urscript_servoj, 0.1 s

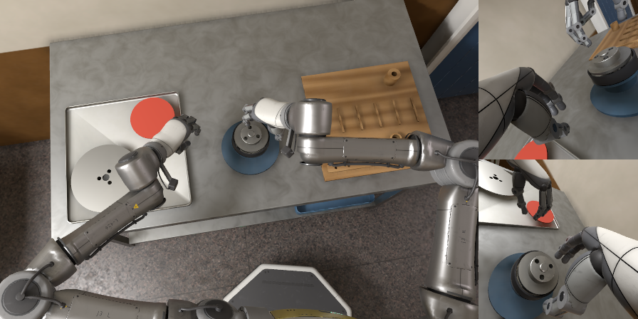R joints 96 32 -69 105 77 -62 40, 590 155 164, 2 1 -100, 52 85 1, 74, tips 11 6 134, 25 96 136, 7 96 136, -11 43 71. L joints 37 105 -47 133 56 -20 45, 571 359 114, 31 -16 -94, -83 43 -34, 22, tips 15 -32 134, 25 -70 136, 6 -69 136, -11 -70 131. Torso joints 542. Base. Camera 198 177 1138, 29 4 -95, 7 -100 -2
servoj([1.6753, 0.5550, -1.2108, 1.8265, 1.3448, -1.0851, 0.6964]) # right
rq_move(74) # right
set_thumb([0.011, 0.006, 0.134]) # right
set_index([0.025, 0.096, 0.136]) # right
set_middle([0.007, 0.096, 0.136]) # right
set_ring([-0.011, 0.043, 0.071]) # right
servoj([0.6534, 1.8321, -0.8270, 2.3156, 0.9737, -0.3483, 0.7873]) # left
rq_move(202) # left
set_thumb([0.015, -0.032, 0.134]) # left
set_index([0.025, -0.070, 0.136]) # left
set_middle([0.006, -0.069, 0.136]) # left
set_ring([-0.011, -0.070, 0.131]) # left
set_torso([0.542])
set_base([0.000, 0.000, 0.0000])

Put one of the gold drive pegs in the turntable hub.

servoj([1.6728, 0.5656, -1.2074, 1.8330, 1.3540, -1.0896, 0.6886]) # right
servoj([0.6529, 1.8328, -0.8277, 2.3146, 0.9748, -0.3466, 0.7861]) # left
set_thumb([0.015, -0.031, 0.134]) # left
set_index([0.025, -0.069, 0.136]) # left
set_middle([0.006, -0.070, 0.136]) # left
set_base([0.000, 0.000, -0.0003])
